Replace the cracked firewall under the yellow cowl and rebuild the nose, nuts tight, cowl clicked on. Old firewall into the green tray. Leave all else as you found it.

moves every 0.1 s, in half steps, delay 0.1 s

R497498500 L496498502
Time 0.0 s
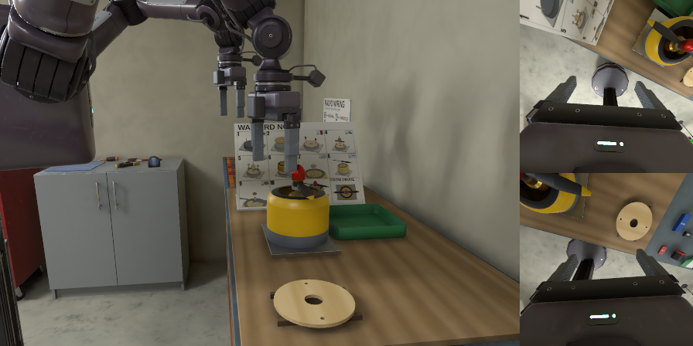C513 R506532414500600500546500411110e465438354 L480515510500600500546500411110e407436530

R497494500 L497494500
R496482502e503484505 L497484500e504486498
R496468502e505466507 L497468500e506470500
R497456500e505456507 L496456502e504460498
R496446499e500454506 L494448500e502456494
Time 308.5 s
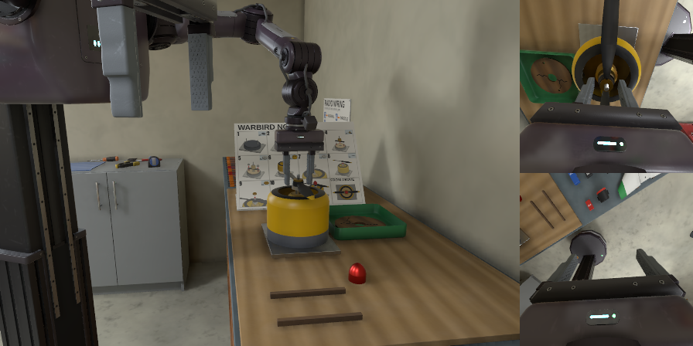C513 R480504333500600500470500405110e409409318 L523553466500600500400500492044e496451527

L506448481500486500500
L517454459500470500504
L531482431500450500500
L539506412500436500508e550500409
L543514405500432500500
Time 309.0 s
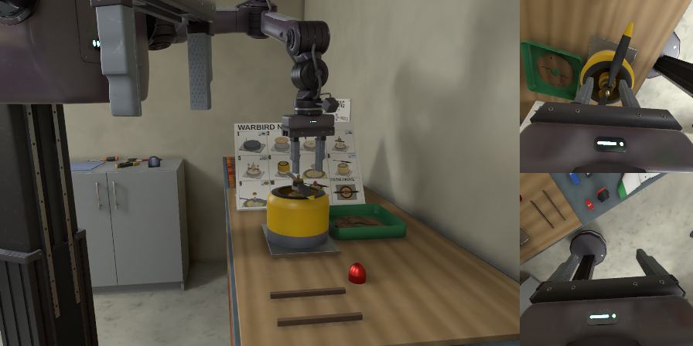C513 R480504333500600500470500405110e409409318 L529545455500600500407500463052e500448520

L542520409500432500500
L538530414500436500500
L534542421498440499500
L533556428500444497500
L532564433500448497503
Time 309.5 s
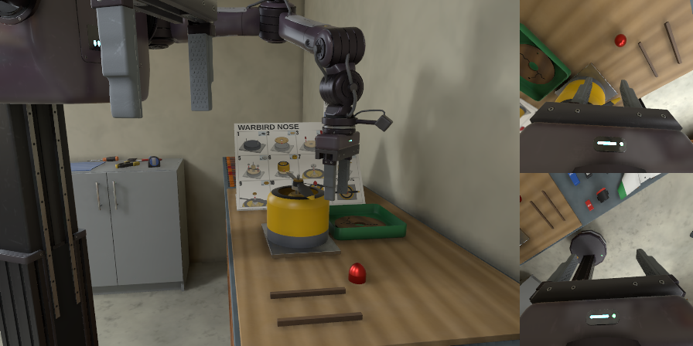C513 R480504333500600500470500405110e409409318 L540553431500600500445500416052e510455495

L530566436498450499500
L526566446498458499500
L519564463498472499500
L510554482500484497500
L504542498e489524467
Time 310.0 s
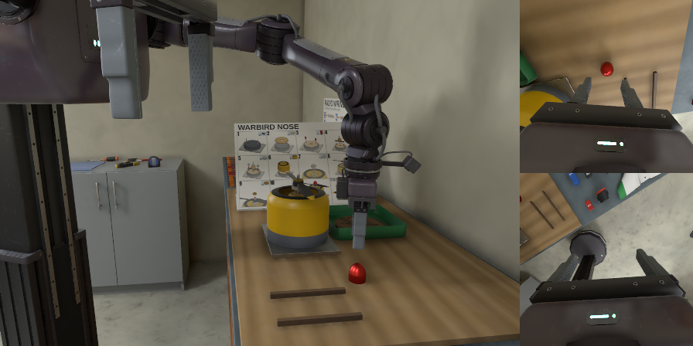C513 R480504332500600500470500405110e409409318 L547572416499600500480500402055e509469472

L500530506
L499518504498500499500
L499512504
hold
hold
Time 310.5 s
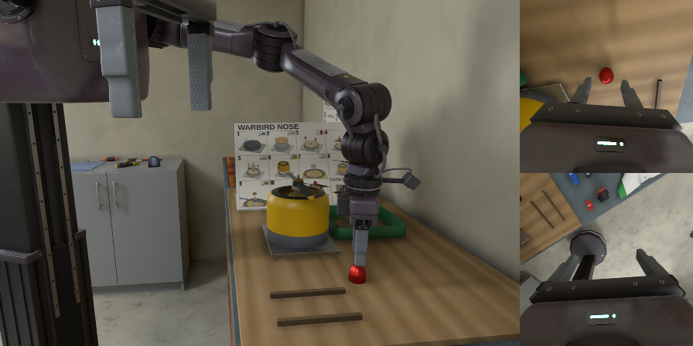C513 R480504333500600500470500405110e409409318 L548578416500600500482500402055e507474468

hold
hold
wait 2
L498498506
hold
hold
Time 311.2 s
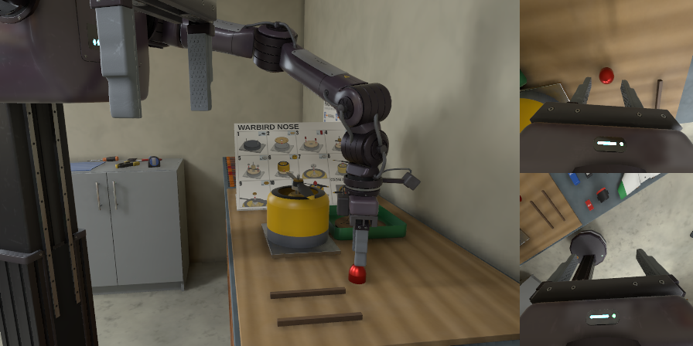C513 R480504333500600500470500405110e409409318 L548578416500600500481500402055e507474468

L496498505
hold
L497500503
L497514503
L496528502499500502500
L496538502
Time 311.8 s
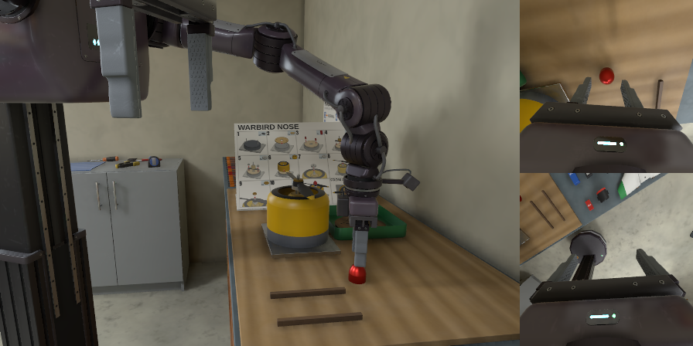C513 R480504333500600500470500405110e409409318 L548580416500600500482500402055e507474468

L497542503
L497532503
L497520503
hold
L496502505
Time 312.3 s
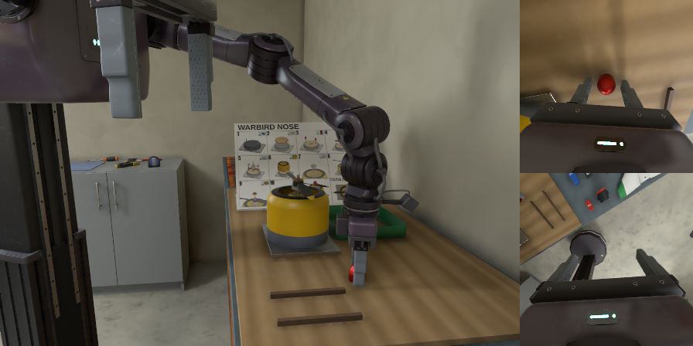C513 R480504333500600500470500405110e409409318 L548589416500600500482500402055e504481464

L497498503
hold
hold
L497498503500500500465
hold
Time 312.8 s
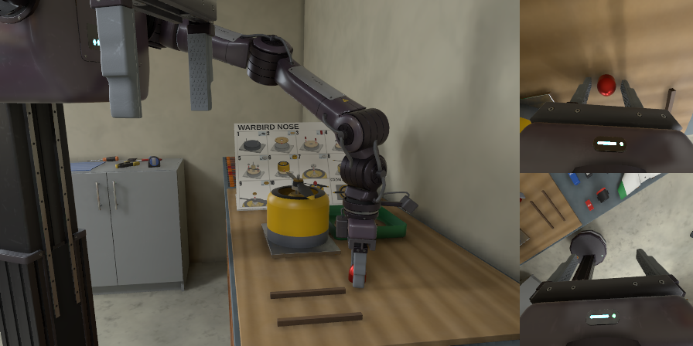C513 R480504333500600500470500405110e409409318 L548589416500600500482500402055e504481463

hold
hold
hold
hold
hold
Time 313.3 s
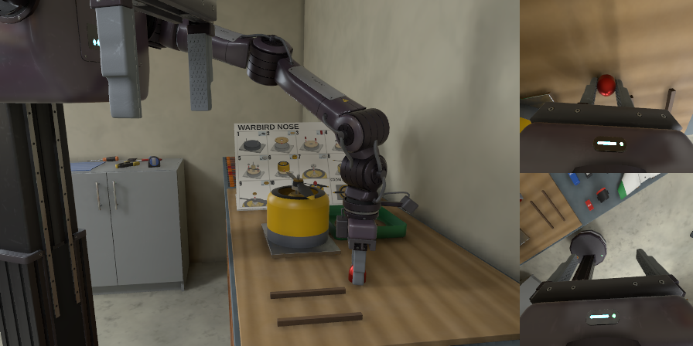C513 R480504333500600500470500405110e409409318 L548589416500600500481500402033e504481463

hold
L496496505
L496484505
L496468505
L492448512500498500500
L487432524500496500500e522456545
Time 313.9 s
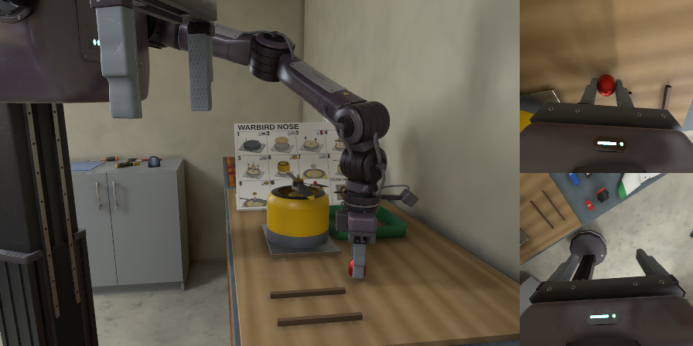C513 R480504333500600500470500405110e409409318 L547585416500600500482500402032e505479466

L480422541500492500500e523448565
L473422559502488501500
L469422566499486502500
L468422567499486502500
L467424569502486501500
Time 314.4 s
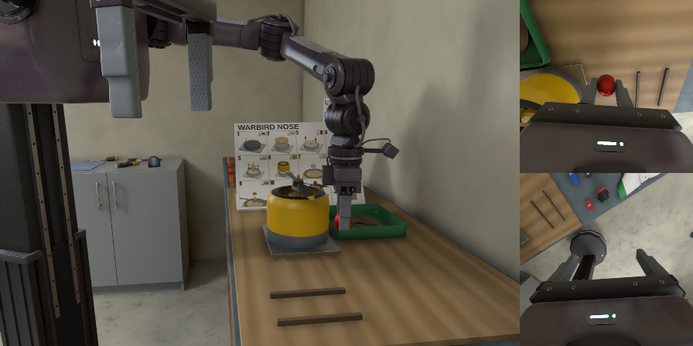C513 R480504333500600500470500405110e409409318 L541564429500600499491499400032e510466487

L465426568502486501500
L465432570502486501500e481454574
L463438576500484503500e475446574
L460446582500482503500e467448577
L458454585500482500500e459462578
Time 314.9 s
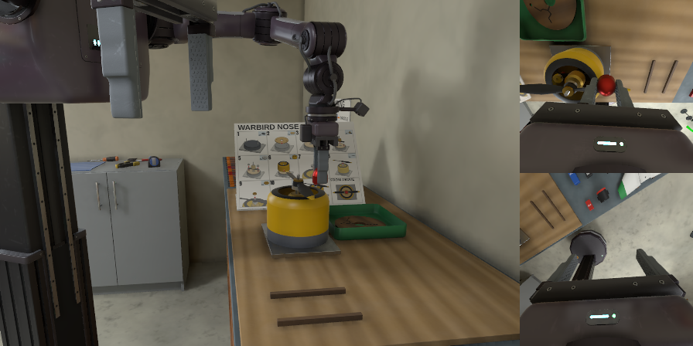C513 R480504333500600500470500405110e409409318 L532545448500600500505500400032e505454511

L460462582500484500500e455472573
L463472573502486501500e457478561
L475498550502490501500
L487526524502494501500
L495530506
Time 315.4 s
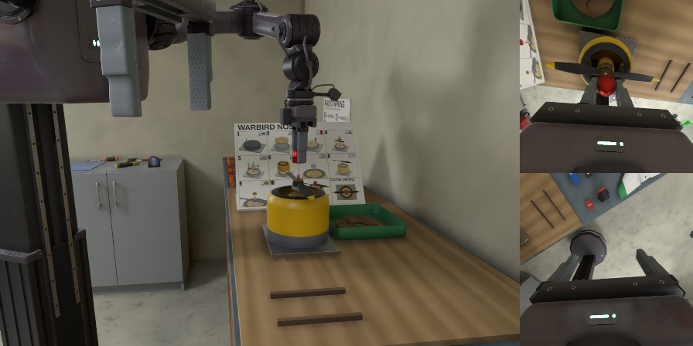C513 R480503333500600500470500405110e409409318 L523540466500600500518500402032e494448529

L497522500
L497514500
L496510502
L496504502
hold
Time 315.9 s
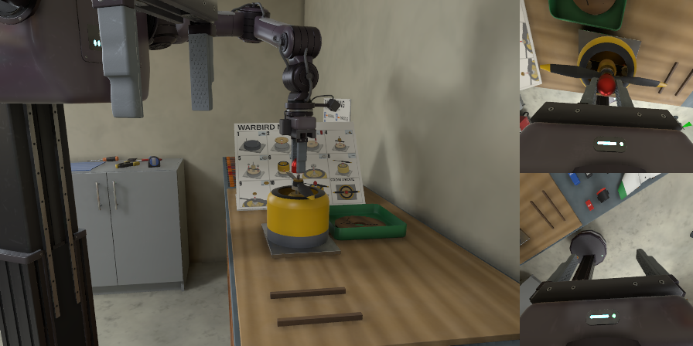C513 R480504333500600500470500405110e409409318 L523545467500600500518500402032e494450529

hold
hold
hold
hold
L498500499
hold
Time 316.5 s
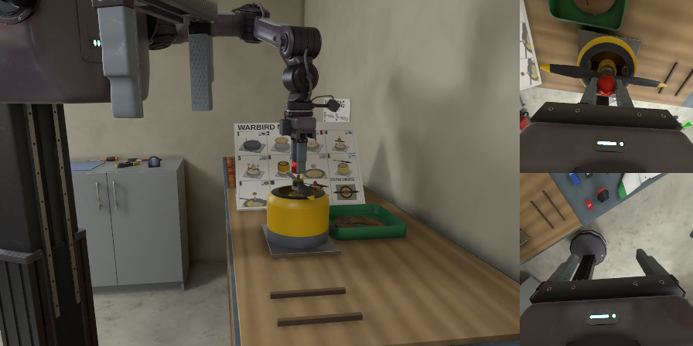C513 R480504333500600500470500405110e409409318 L523545467500600500518500402032e494450529

hold
L497498500
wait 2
L497502500
L497506500
L497506500
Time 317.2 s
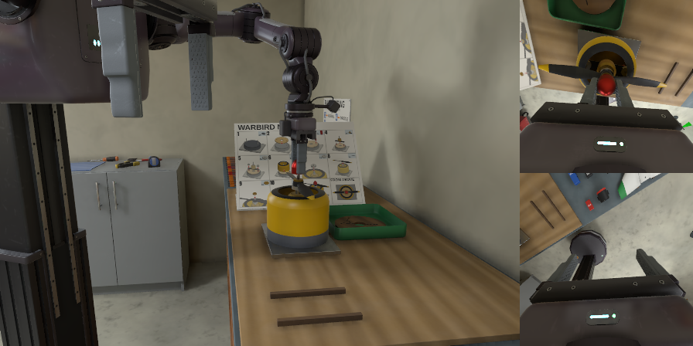C513 R480504333500600500470500405110e409409318 L523546466500600500518500402032e494450529

L497506500498500499500
L499508502
L499510502
hold
hold
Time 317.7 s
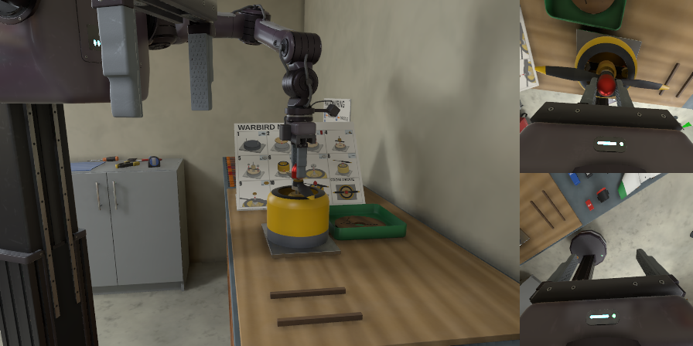C513 R480504333500600500470500405110e409409318 L523548466500600500519500402032e495451529

hold
L497502500500550500500
L497502500500600500500e506488490
L497502500500616500500
L497502500500618500500
L497502500500620500500e505486491
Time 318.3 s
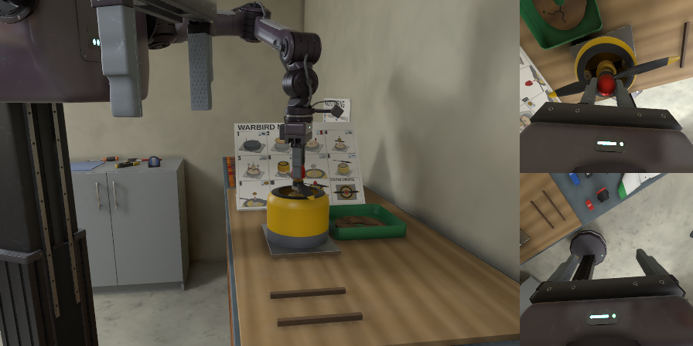C513 R480504333500600500470500405110e410409318 L523548466500600500462500408032e495450528

L497502500500618500500
L497502500500618500500
L497502500498618499500
L497502500498618499500
L497502500500618500500
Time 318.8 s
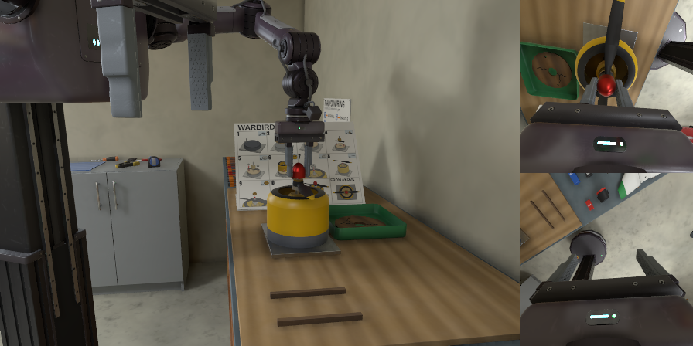C513 R480504333500600500470500405110e410409318 L523548466500600500400500494032e495447527

L497502500500620500500
L497502500498620499500e501508498
L497502500498618499500
L497502500500618500500
L497502500500618500500e504502495
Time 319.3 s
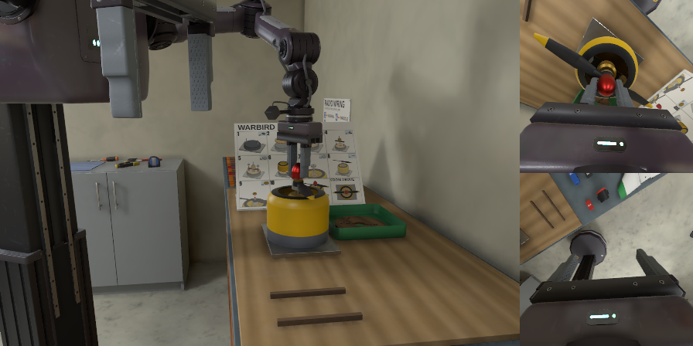C513 R480504333500600500470500405110e409409318 L523549466500600500451500587032e495447527

L497502500498620499500
L497502500498620499500
L497502500499618502500e502506501
L497502500499618502500
L497502500498618499500
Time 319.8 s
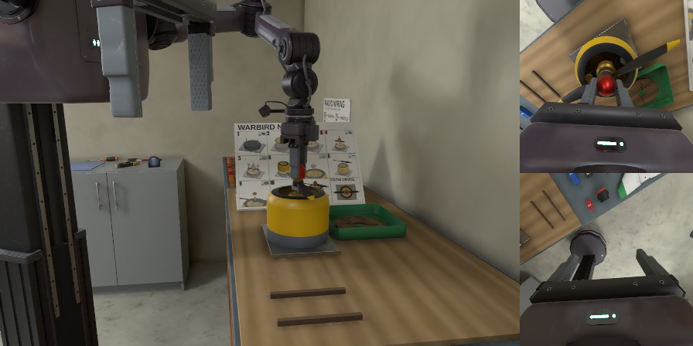C513 R480504333500600500470500405110e409409318 L523549466500600500557500582032e495447527

L497502500500618500500
L497502500499618502500e503504497
L497502500499620502500
L497502500500620500500
L497502500500618500500
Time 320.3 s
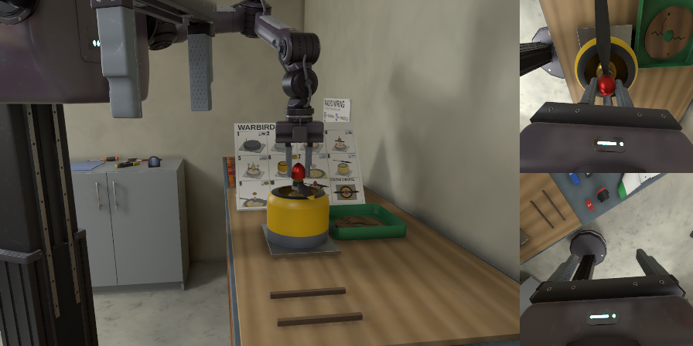C513 R480504333500600500470500405110e409409318 L523549466500600500599500485032e495446527

L497502500500610500500
L497502500500576500500
L497502500500536500500
L497502500500514500500e505494491
hold
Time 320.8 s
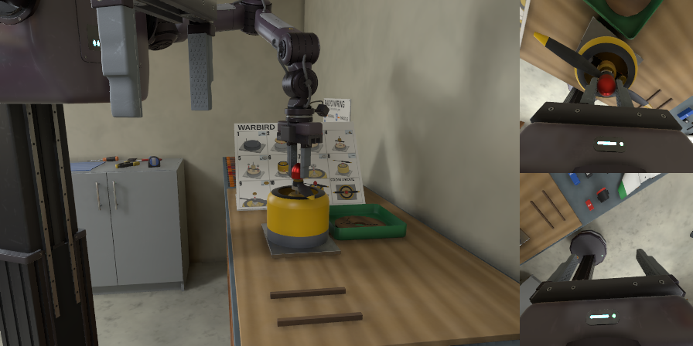C513 R480504333500600500470500405110e409409318 L523549466500600500558500419032e495445526

hold
hold
L497502500500500500510
hold
hold
hold
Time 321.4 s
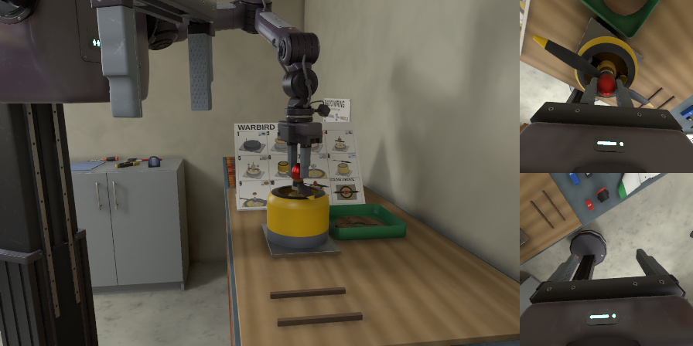C513 R480504333500600500470500405110e410409318 L523549466500600500557500417033e496444526

hold
hold
L497496500500490500500
L497496500500450500500
L497496500500406500500
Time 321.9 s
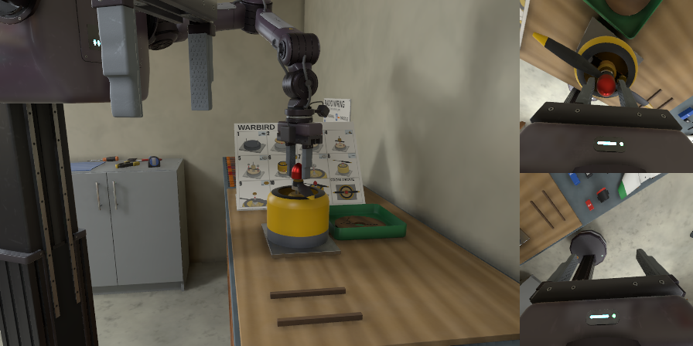C513 R480504333500600500470500405110e409409318 L523549466500600500563500422042e496444525

L499498502500386500500
L499498502500384500500e502510501
L497498500500384500500
L497498500500384500500
L496500502500382500500
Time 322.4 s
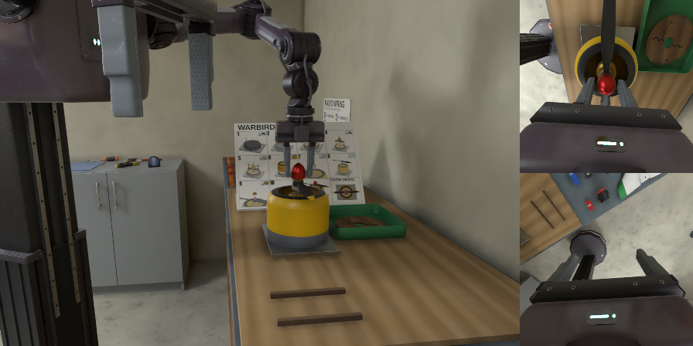C513 R480504333500600500470500405110e409409318 L523548466500600500600500507042e495447527

L499498502500382500500e501508498
L499498502500384500500
L498498499500384500500
L496498499500382500500
L497500500500382500500e503506497
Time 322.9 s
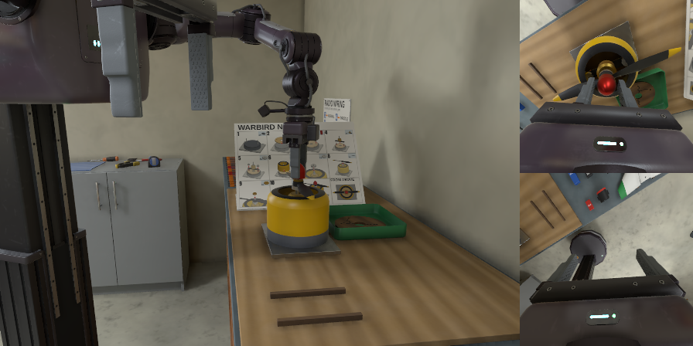C513 R480504333500600500470500405110e409409318 L523548466500600499528501596042e495451529

L499500502500382500500
L499498502500384500500
L496498502502384501500
L497498500502382501500e505504494
L498498499500382500500
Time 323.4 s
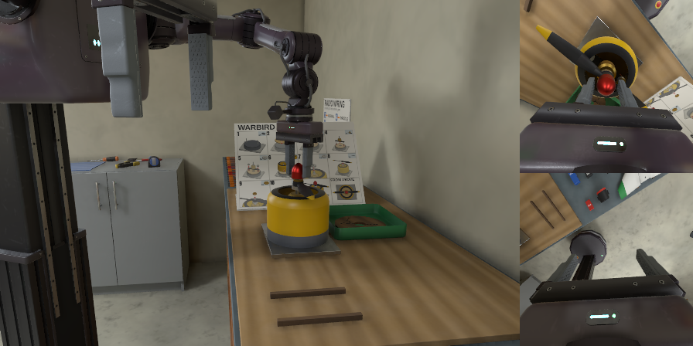C513 R480504333500600500470500405110e409409318 L523548466500600500426500567042e494454529

L498498499500384500500
L496500502500384500500
L497500503500382500500
Re506500502 L497498500500382500500e504504495
L497498500500384500500
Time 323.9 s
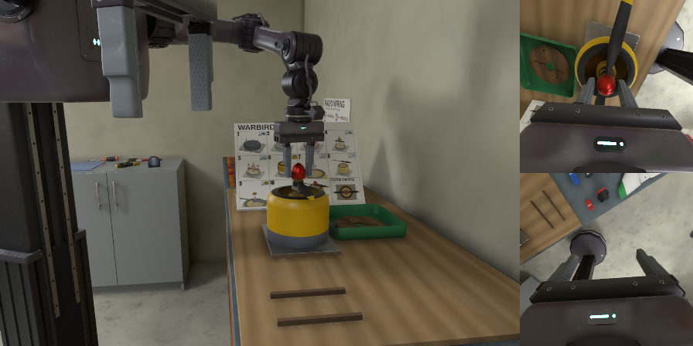C513 R480504333500600500470500405110e410409318 L523548466500600500407500463042e494457530

L498498499500384500500
L497502500499382502500
L499502502499382502500e503508497
L499500502502390501478
L497498500500426500500
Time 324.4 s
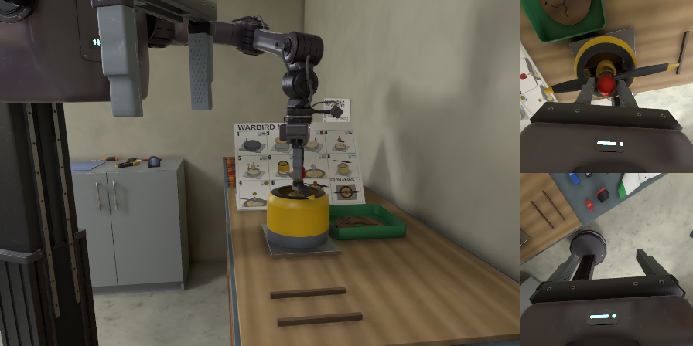C513 R480504333500600500470500405110e410409318 L523549466500600499491499400042e493459530

L497498500500466500500
L497498500500488500500
hold
hold
hold
hold
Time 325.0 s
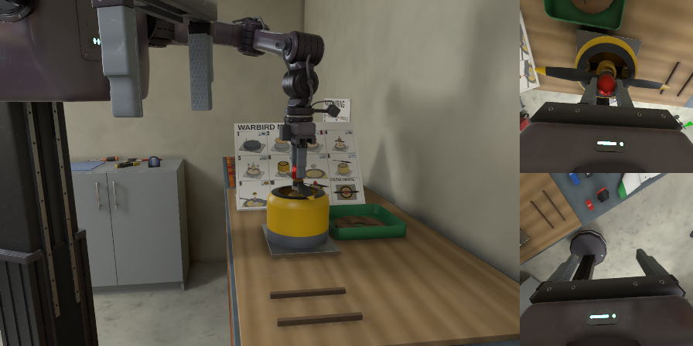C513 R480504333500600500470500405110e410409318 L523549466500600500517500401032e494459530

hold
L497500500500550500500
L497500500500600500500e503492497
L497500500500616500500
L497500500500616500500e507488495
L497500500498618499500
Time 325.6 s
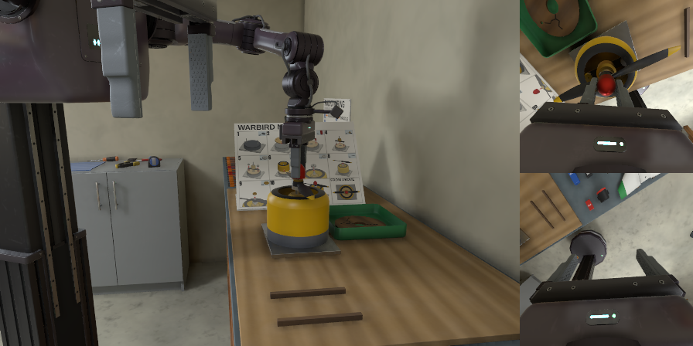C513 R480504333500600500470500405110e409409318 L523549466500600500450500414032e494458530

L497500500498618499500
L497500500500616500500
L497500500500618500500e505488494
L497500500500618500500
L497500500500618500500
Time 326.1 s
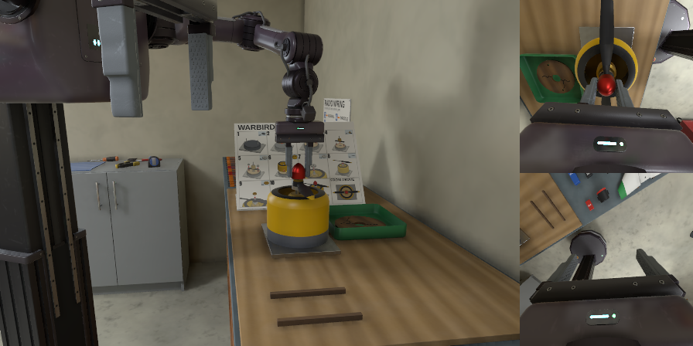C513 R480504333500600500470500405110e409409318 L523549466500600500400500507032e494456530

L497500500500618500500
L497500500500618500500e504488495
L497500500500618500500
L497500500500618500500
L497500500498618499500e504488493
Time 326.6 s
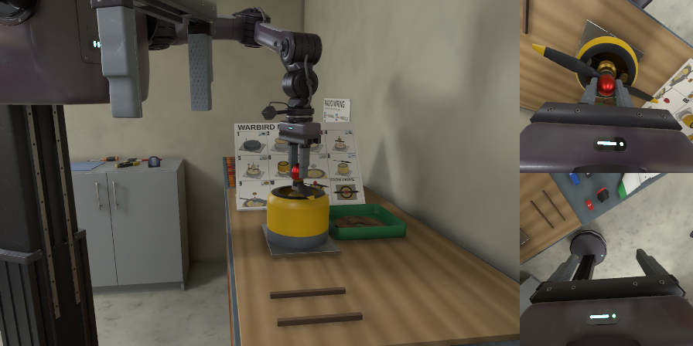C513 R480504333500600500470500405110e409409319 L523549466500600500463500593032e495453529

L497500500500618500500
L497500500500618500500
L497500500499616502500
L497500500500618500500e505488491
L497500500498618499500
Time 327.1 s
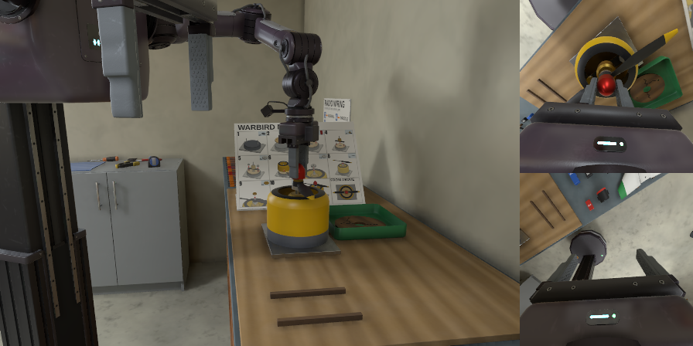C513 R480504333500600500470500405110e410409318 L523549466500600500567500574032e495451528

L497500500499618502500e504484493
L497500500500618500500
L497500500500616500500
L497500500499616502500
L497500500500618500500e504482493
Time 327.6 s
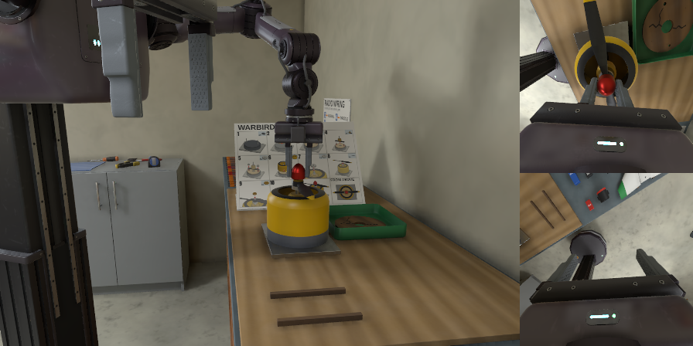C513 R480504333500600500470500405110e409409318 L523549466500600500596500473032e495447527

L497500500500612500510
L497500500500576500500
L497500500500534500500
L497500500500512500500
hold
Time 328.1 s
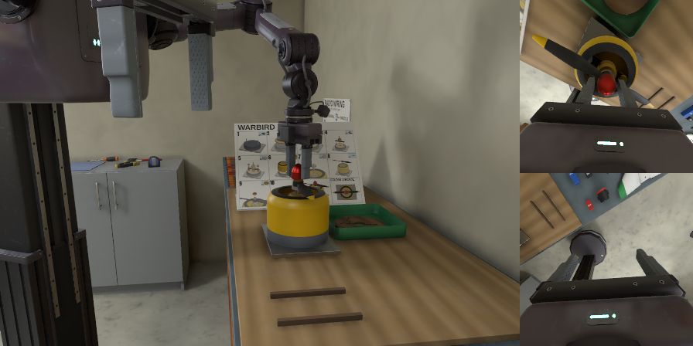C513 R480504333500600500470500405110e409409318 L523549466500600500557500418042e496444526

hold
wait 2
L499496502500450500500
L499496502500400500500e500508503
L497498500500384500500
L497496500500384500500
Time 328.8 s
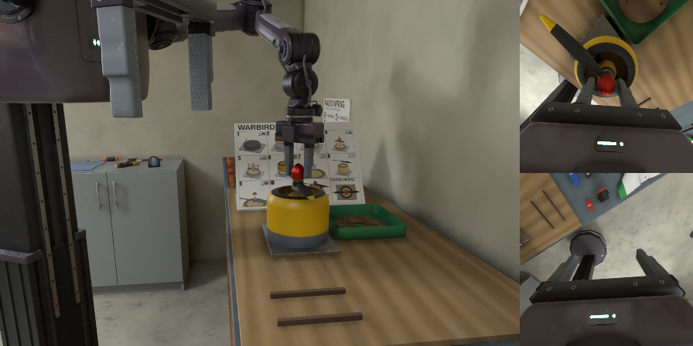C513 R480504333500600500470500405110e409409318 L523549466500600500582500442042e495445526

L497498500500382500500
L499500502500382500500e502512501
L499500502500382500500
L497498500500382500500
L497500500500382500500e503508497
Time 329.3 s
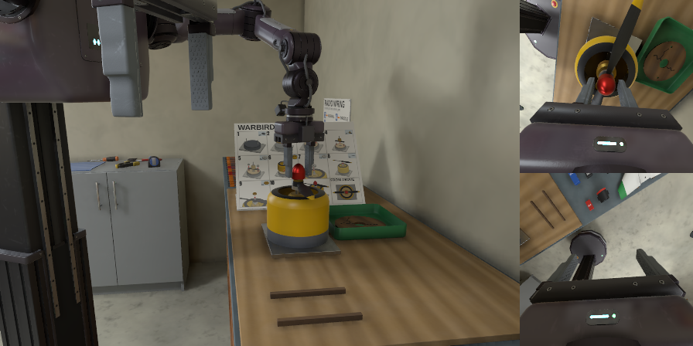C513 R480504333500600500470500405110e409409318 L523548466500600500588500548042e495449528

L497498500500384500500
L497498500500384500500
L497500500500382500500
L499498502500382500500e501506498
L497498500500382500500
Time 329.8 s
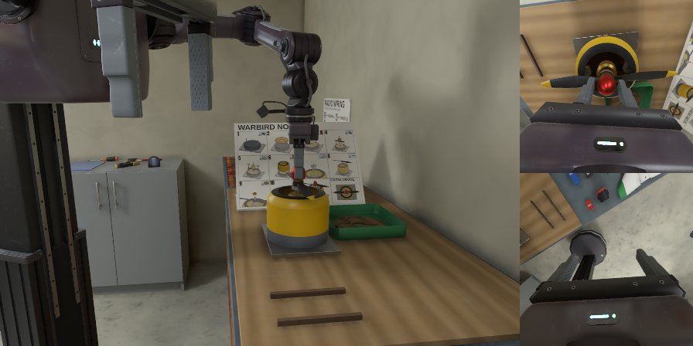C513 R480504333500600500470500405110e409409318 L523549466500600499496501600042e494452529

L497498500502382501500
L497500500502384501500
L497500500500384500500e501510498
L497498500500382500500
L499498502500382500500
